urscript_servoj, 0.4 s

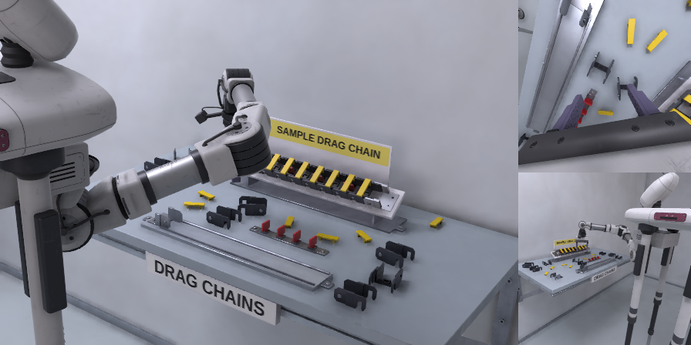R joints 33 108 -86 89 -71 94 -88, 768 127 989, -1 0 -100, 57 82 0, 78. Torso joints 581. Base. Camera -379 -1183 1674, 64 68 -37, 74 -67 4
servoj([0.5727, 1.8909, -1.5090, 1.5452, -1.2446, 1.6405, -1.5353])
rq_move(74)
set_torso([0.581])
set_base([0.000, 0.000, 0.0000])

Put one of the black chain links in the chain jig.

servoj([0.4107, 1.7989, -1.6325, 1.2442, -1.3372, 1.5850, -1.5255])
